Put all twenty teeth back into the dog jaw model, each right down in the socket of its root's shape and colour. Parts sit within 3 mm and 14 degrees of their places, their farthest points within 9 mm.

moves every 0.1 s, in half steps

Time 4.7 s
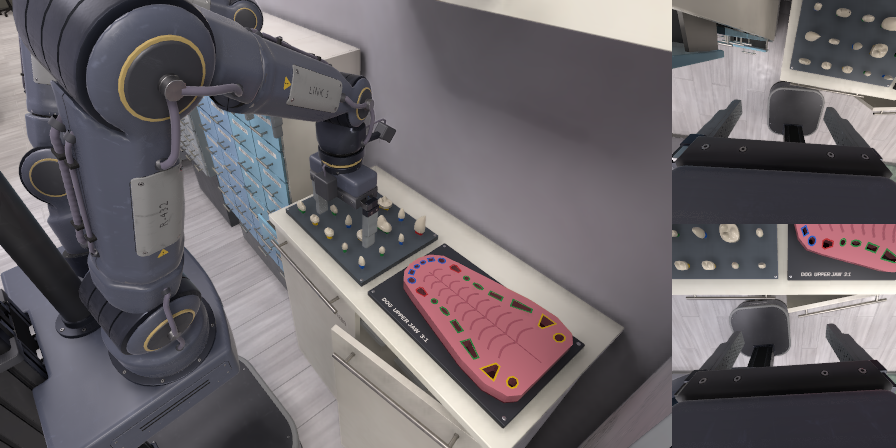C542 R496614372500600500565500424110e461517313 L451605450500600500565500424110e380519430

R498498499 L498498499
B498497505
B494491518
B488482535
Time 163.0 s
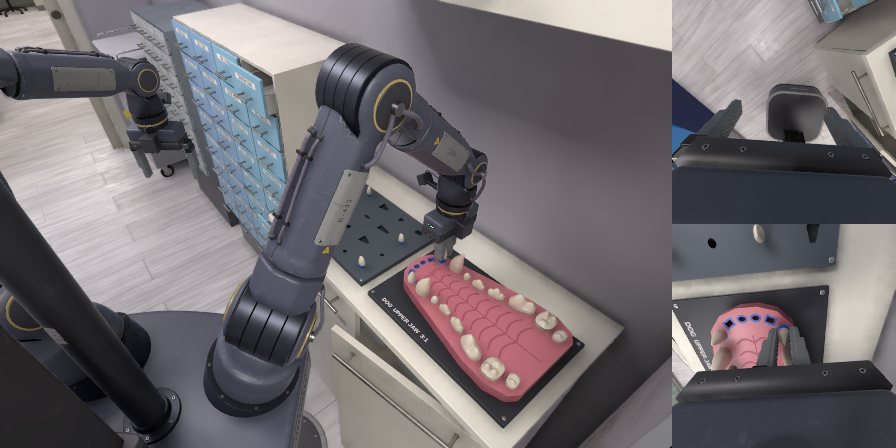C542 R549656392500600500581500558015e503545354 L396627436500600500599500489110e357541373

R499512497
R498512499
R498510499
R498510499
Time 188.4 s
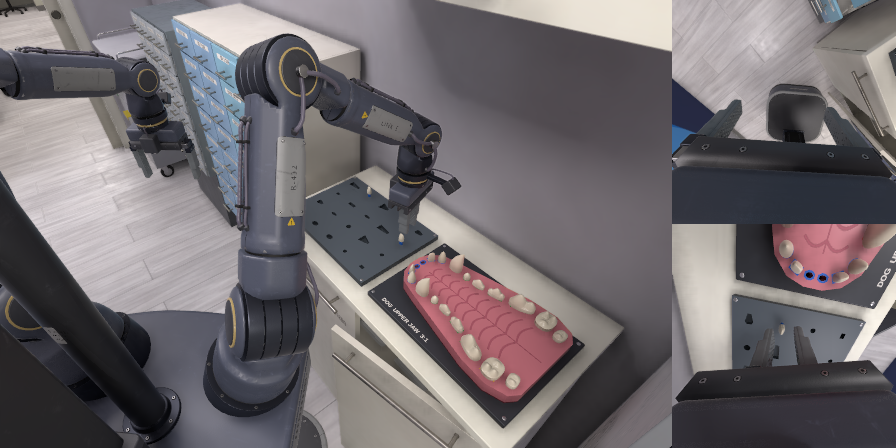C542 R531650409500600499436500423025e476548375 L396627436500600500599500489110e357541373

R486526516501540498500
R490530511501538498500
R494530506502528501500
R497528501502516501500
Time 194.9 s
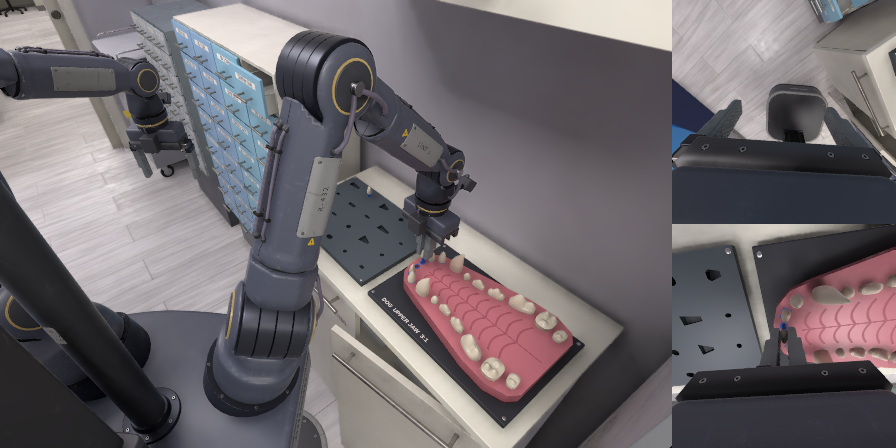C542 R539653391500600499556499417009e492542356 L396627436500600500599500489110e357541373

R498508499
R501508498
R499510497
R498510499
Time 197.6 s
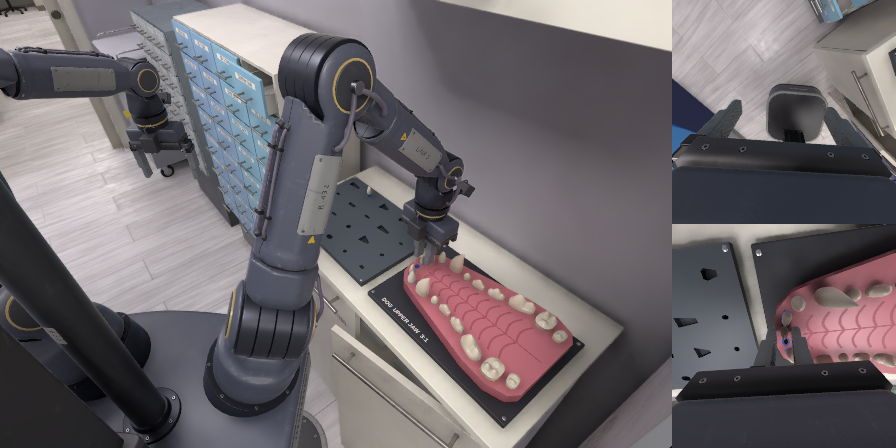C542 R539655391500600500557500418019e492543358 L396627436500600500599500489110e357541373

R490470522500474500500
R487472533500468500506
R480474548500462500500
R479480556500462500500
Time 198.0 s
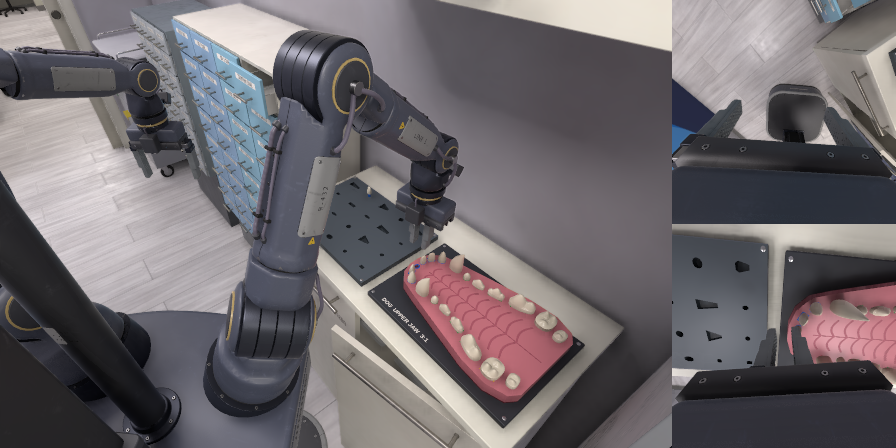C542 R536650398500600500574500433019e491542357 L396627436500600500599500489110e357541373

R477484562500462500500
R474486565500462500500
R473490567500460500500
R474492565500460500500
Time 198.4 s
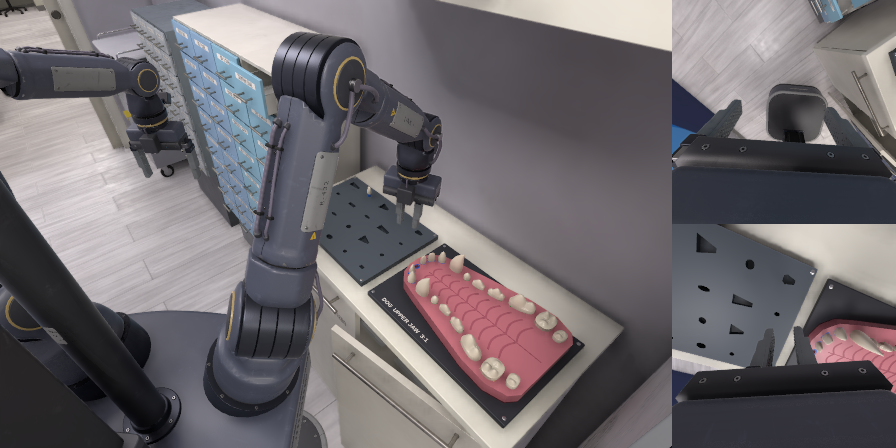C542 R531647412500600499589500455025e490544362 L396627436500600500599500489110e357541373

R476494566502462501500
R476496566502464501500
R474498565500462500500
R473500567500462500500
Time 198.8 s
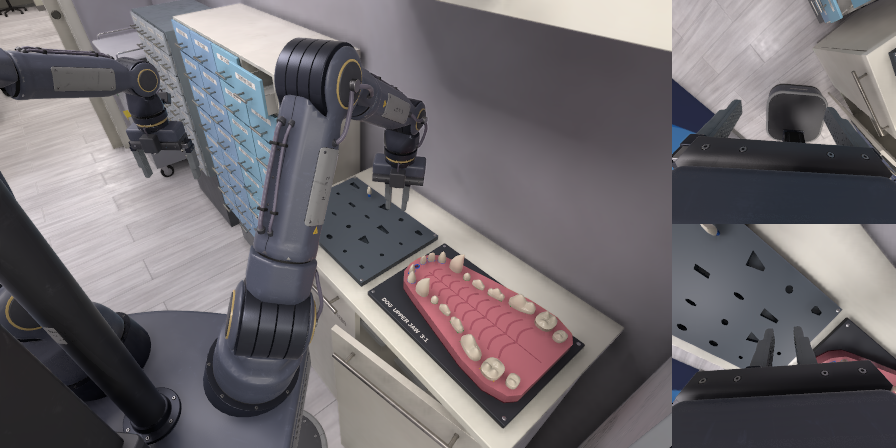C542 R526646426500600499598500481025e489547370 L396627436500600500599500489110e357541373

R473502567502462501500
R476504566502462501500
R476506566500462500500
R476508566501462498500
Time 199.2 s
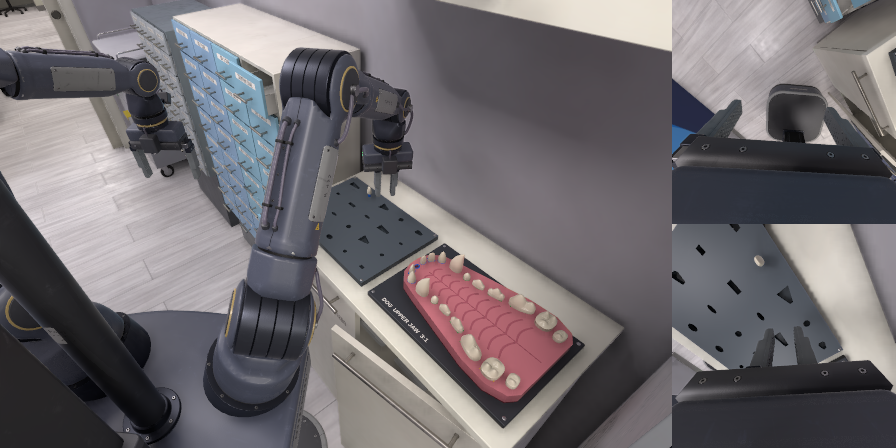C542 R521647440500600499600500509025e489553378 L396627436500600500599500489110e357541373

R475510561503462499500
R476510559502462501500e494536542
R480514554500462500500
R481518549500462500500
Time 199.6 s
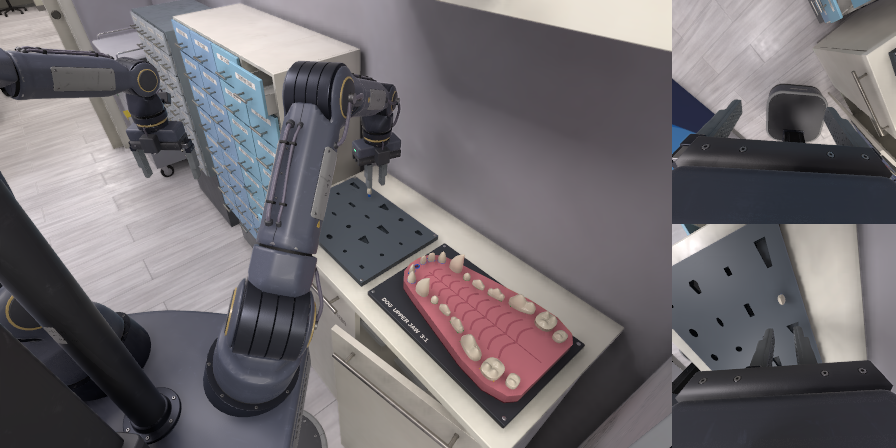C542 R517650453500600499593500536025e488560387 L396627436500600500599500489110e357541373

R485522537502462501500
R489524528502466501500
R492528516500476500500
R496530507500488500500
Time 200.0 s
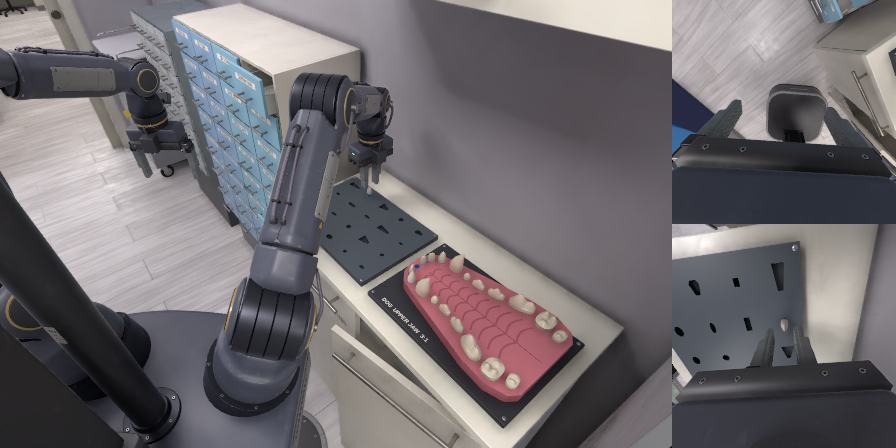C542 R514656460500600499582501557025e489566392 L396627436500600500599500489110e357541373

R500526500
R499522497
R498516499
R500510500
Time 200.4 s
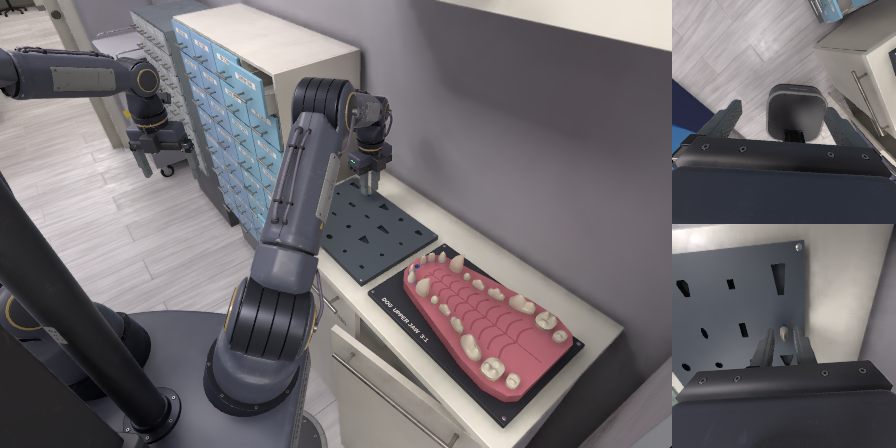C542 R514661460500600500581500559025e490568393 L396627436500600500599500489110e357541373

R501504498
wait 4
R499498497500500500475
hold
hold
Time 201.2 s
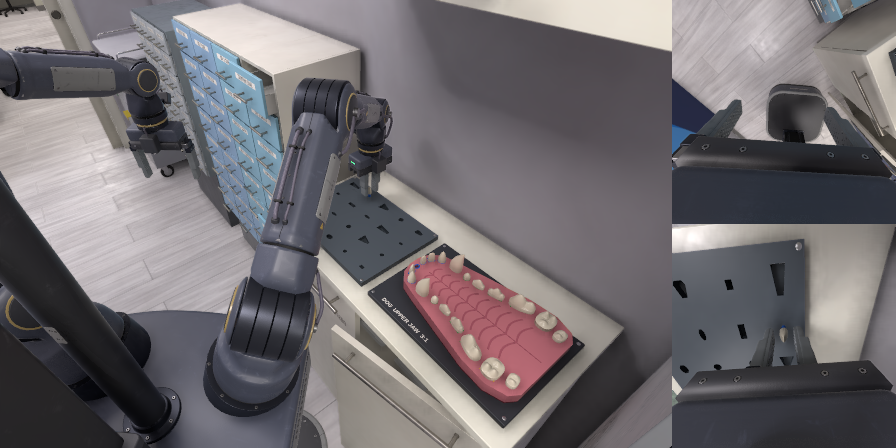C542 R514662460500600500581500559025e490569393 L396627436500600500599500489110e357541373

R498500499
hold
hold
R499498497
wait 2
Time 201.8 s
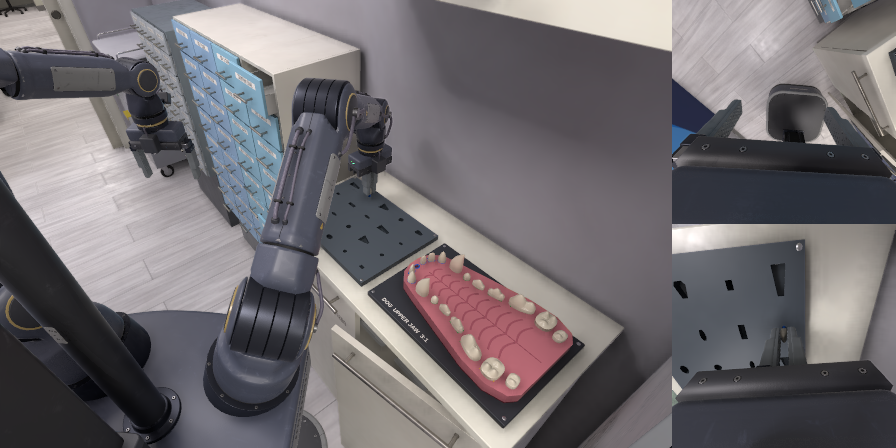C542 R514662460500600500581500559009e490569393 L396627436500600500599500489110e357541373

hold
R499488497
R499476497
R501466496501502498500
R503460492501508498500
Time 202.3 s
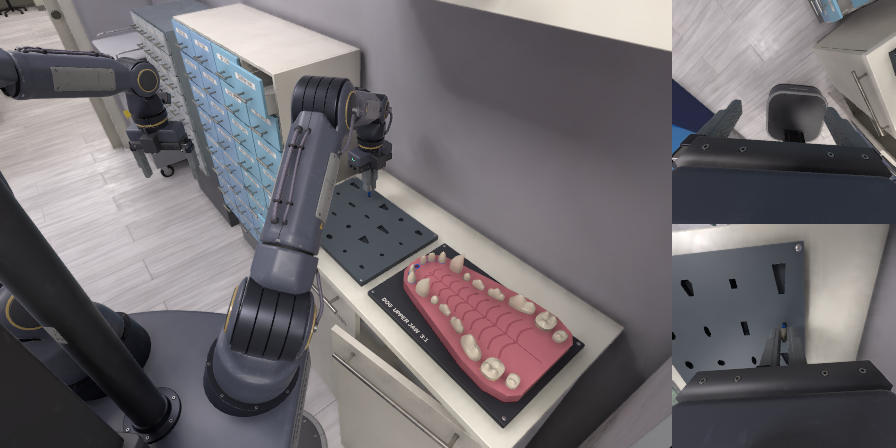C542 R514658460500600500581500558009e489567392 L396627436500600500599500489110e357541373

R505460479500520500500
R509464461500532500500
R514468446500538500500
R518468434500540500500
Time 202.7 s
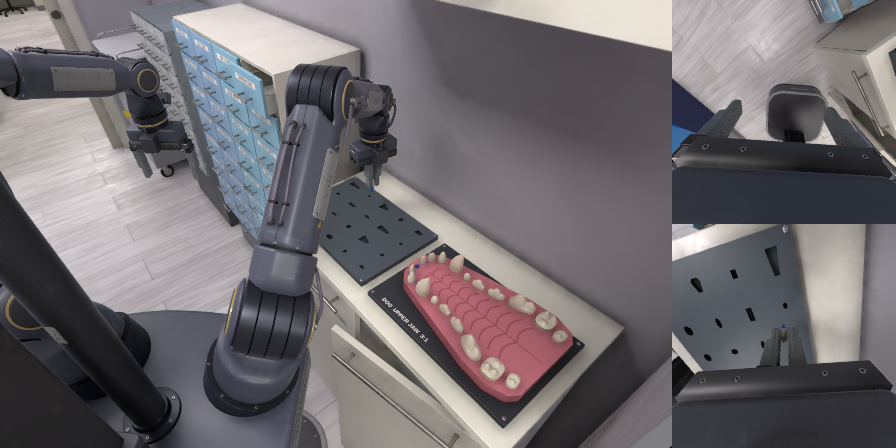C542 R516651453501600500591500541009e489560386 L396627436500600500599500489110e357541373

R520474427500540500500
R522478423500540500500
R523482419500540500500e495462452
R522484421500540500500
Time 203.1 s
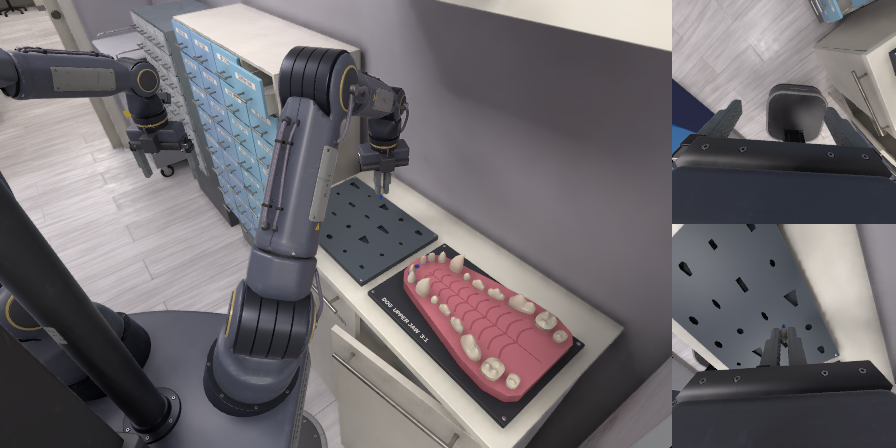C542 R521646437500600500599500513009e489550375 L396627436500600500599500489110e357541373

R521486420498540499500
R523488419497540501500
R523492419500540500500
R523494419500540500500
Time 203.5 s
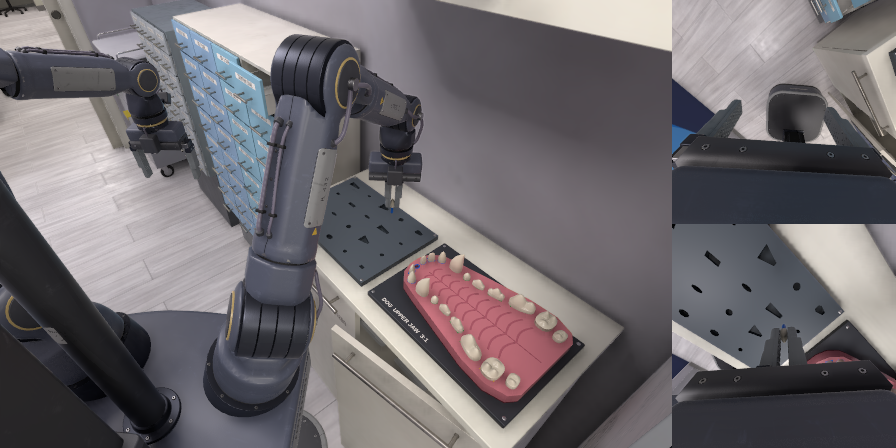C542 R525644421500600500599500484009e489544365 L396627436500600500599500489110e357541373

R521494418500540500500
R522498421500540500500
R522502421500540500500
R522504423498540499500
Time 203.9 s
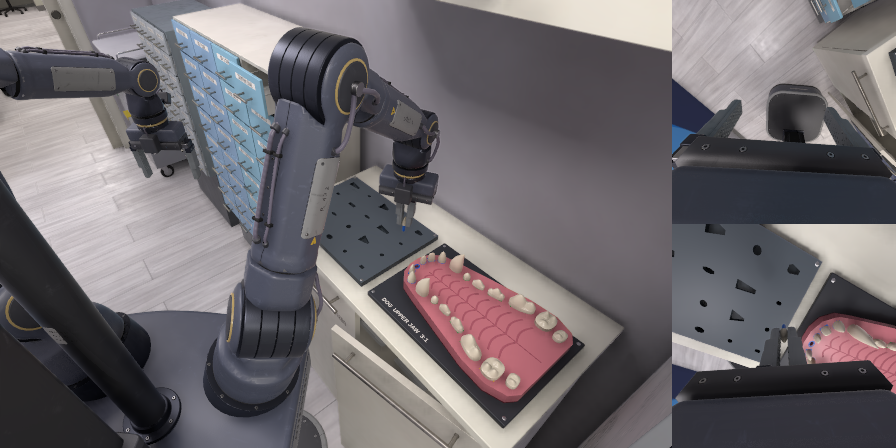C542 R530644405500600500590500456009e491540353 L396627436500600500599500489110e357541373

R517506430500540500500
R517512436500540500500
R513516448500540500500
R512520458498538499500
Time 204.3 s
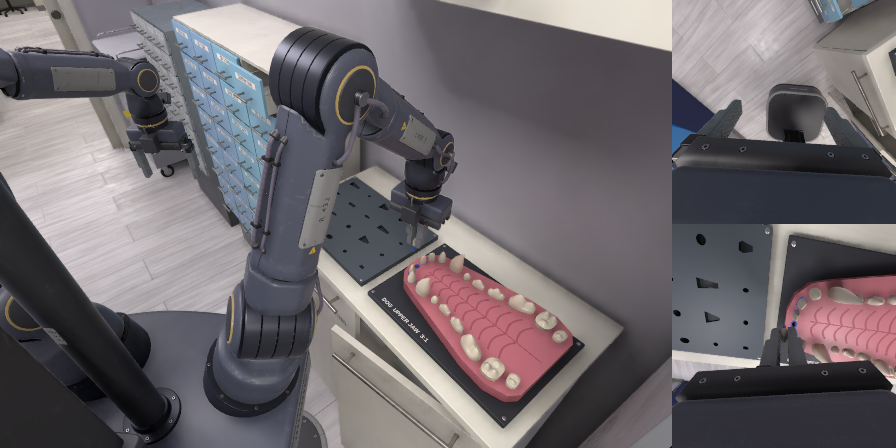C542 R534646392500600500574500432009e492539346 L396627436500600500599500489110e357541373

R507522473500530500500e495502515
R503524484500522500500e496504524
R500520494
R499514497
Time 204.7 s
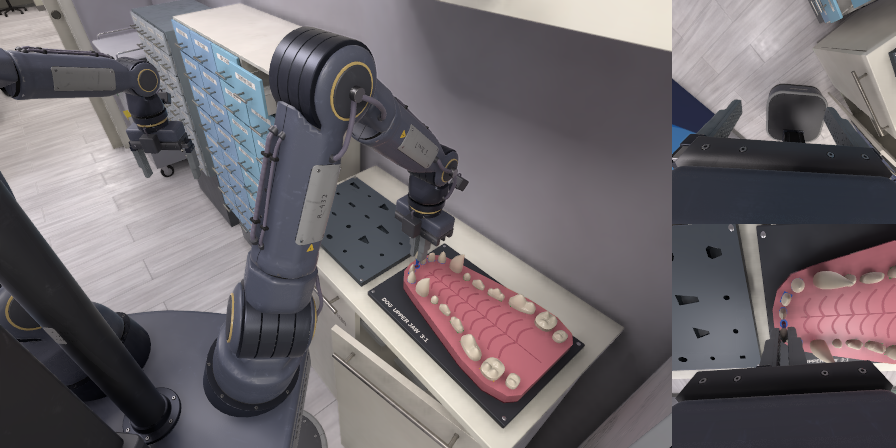C542 R535651388500600500561500421009e492539349 L396627436500600500599500489110e357541373

hold
hold
R499498497
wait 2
R498502499
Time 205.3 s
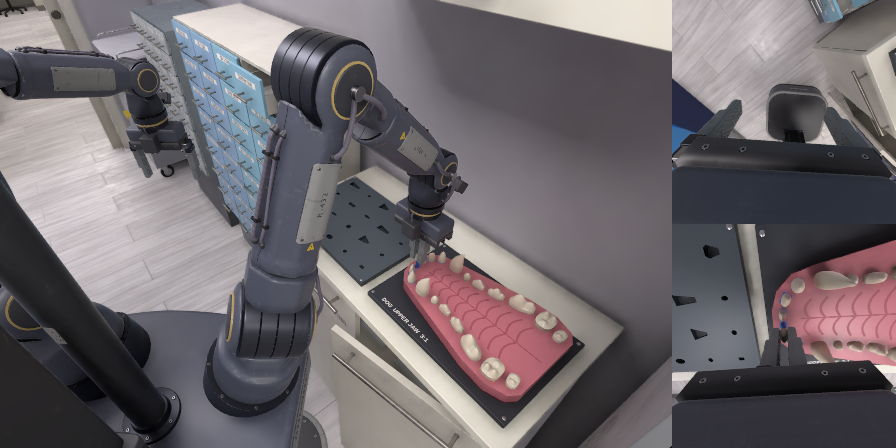C542 R535652388500600500562500421009e492540350 L396627436500600500599500489110e357541373

R498508499
R498510499
R501508498
R501508498
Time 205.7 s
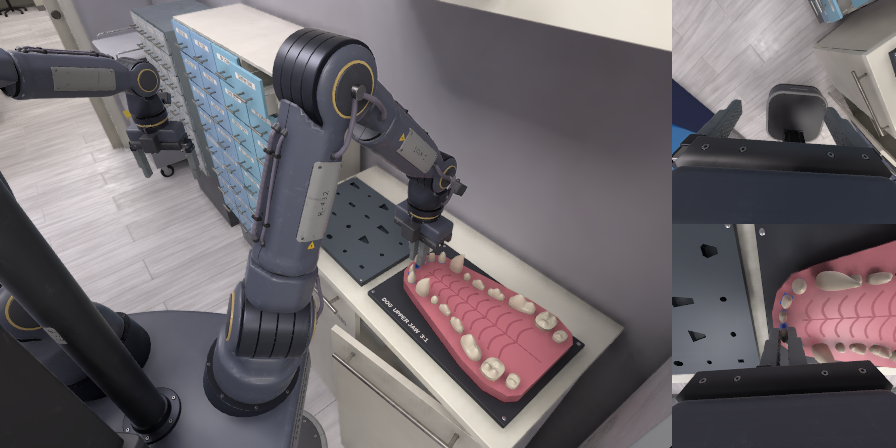C542 R535654388500600500562500421009e492540352 L396627436500600500599500489110e357541373

R499510497
R498510499
R498510499
R499510497
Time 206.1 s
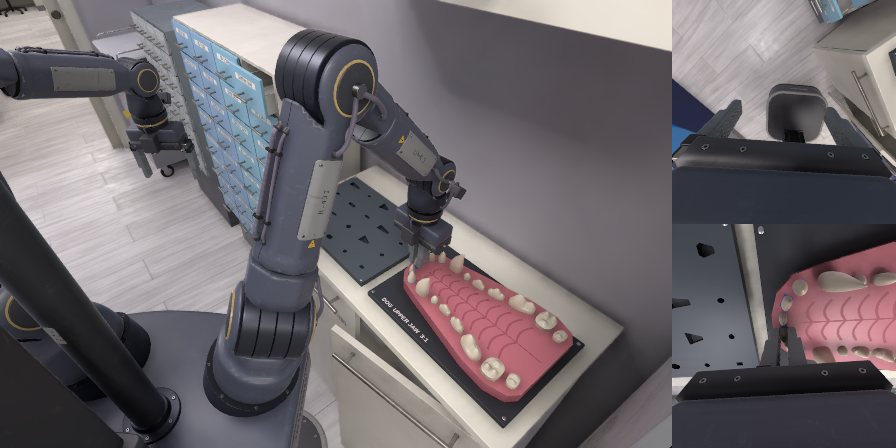C542 R535656388500600500562500421009e493541354 L396627436500600500599500489110e357541373

R499510497
R499510497
R499510497
R501510498
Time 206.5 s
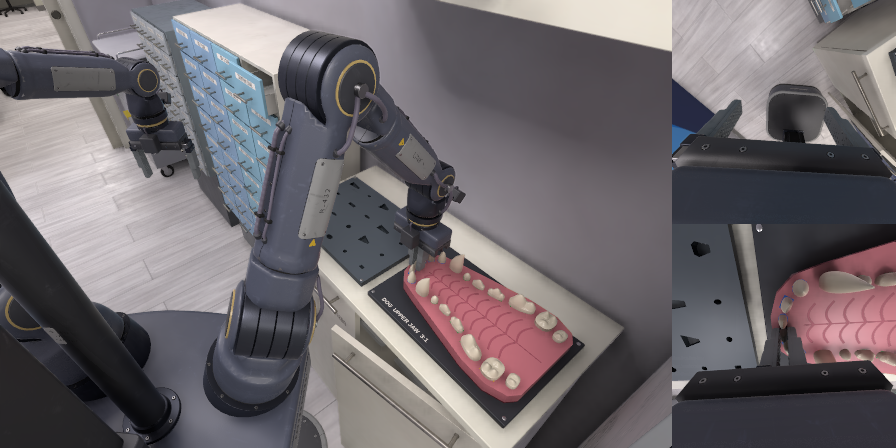C542 R535658388500600500561500421009e493542355 L396627436500600500599500489110e357541373

R500510500
R500516500
R500518500
R500516500
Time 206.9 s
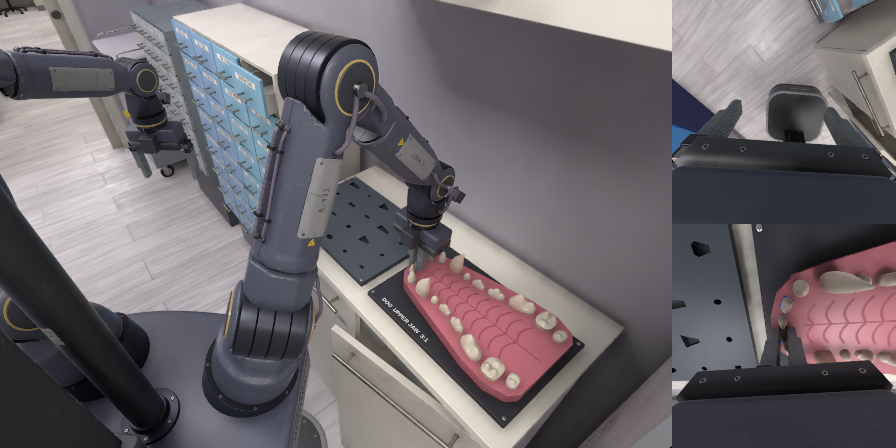C542 R535658388500600500561500421009e493542356 L395627436500600500599500489110e358541373

R501510498500500500510
R501506498
R501502498
hold
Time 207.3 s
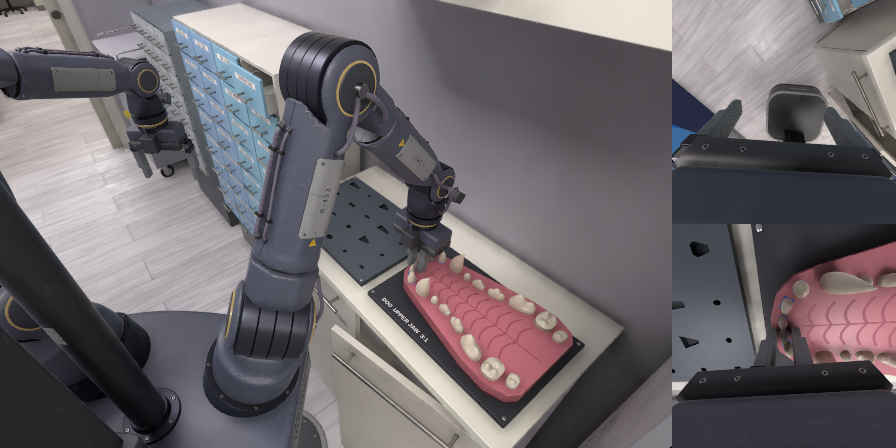C542 R535659388500600500562500421019e493542356 L396627436500600500599500489110e358541373

hold
hold
hold
R498498499
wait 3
R499482497
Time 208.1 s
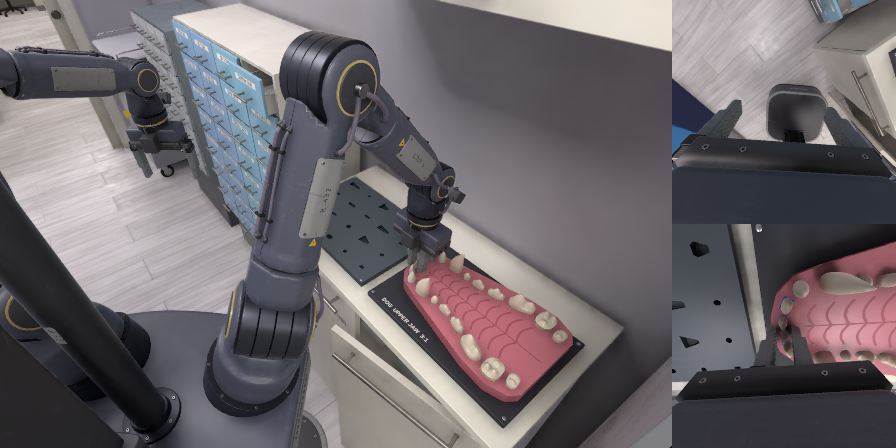C542 R535659388500600500562500421019e493542356 L396627436500600500599500489110e357541373

R499464497
R498444499
R498428499500500500531
R494410500
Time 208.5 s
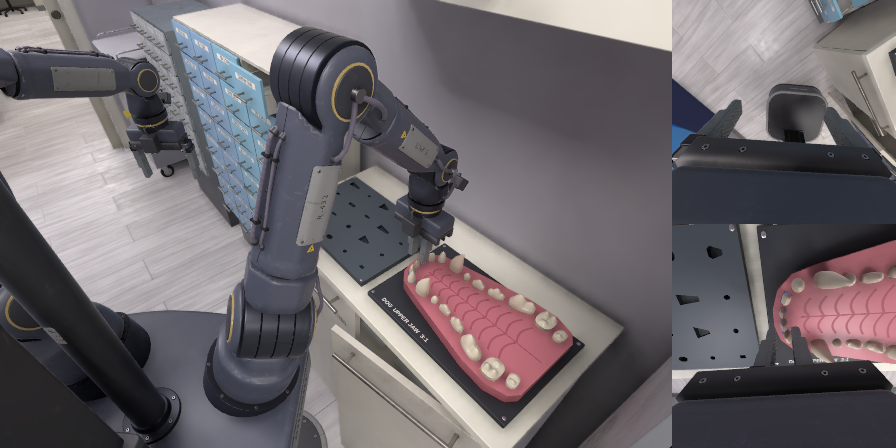C542 R535648388500600500562500421019e492539347 L396627436500600500599500489110e357541373

R486400497
R480402497
R474416495
R472426497
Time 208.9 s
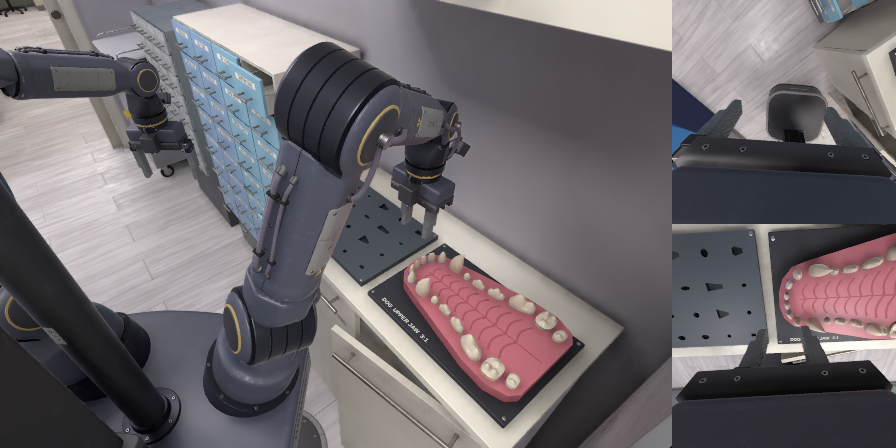C542 R531629388500600500562500421050e497538325 L396627436500600500599500489110e357541373

R472442497
R475456498
R480468497e520514473
R488484498
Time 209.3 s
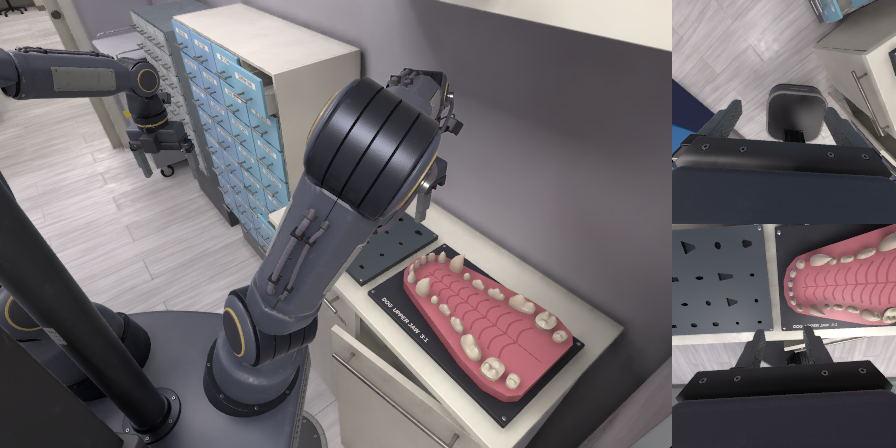C542 R526619388500600500562500421050e503542315 L396627436500600500599500489110e357541373

hold
hold
R499498497
hold
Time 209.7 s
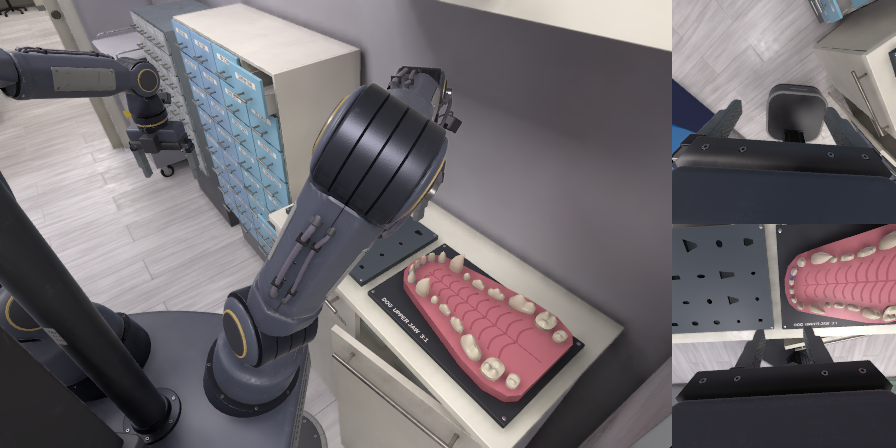C542 R526619388500600500562500421050e503542315 L396627436500600500599500489110e357541373

hold
hold
hold
hold
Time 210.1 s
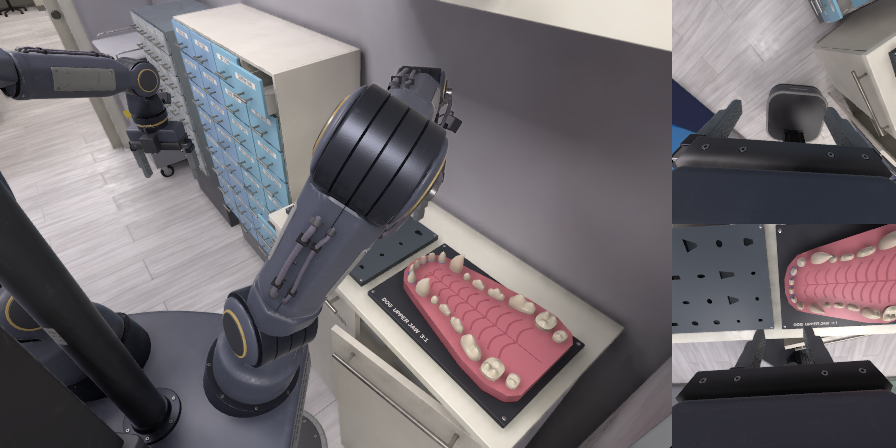C542 R526619388500600500562500421050e503542315 L396627436500600500599500489110e357541373

hold
hold
hold
hold
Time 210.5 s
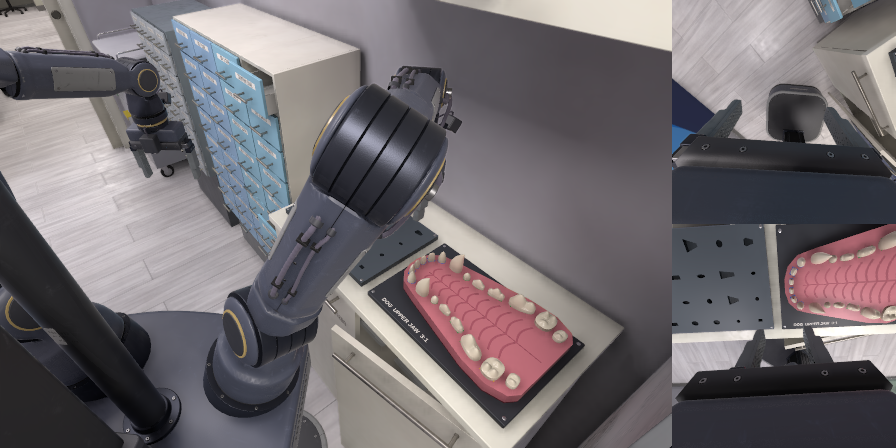C542 R526619388500600500562500421050e503542315 L396627436500600500599500489110e357541373

done
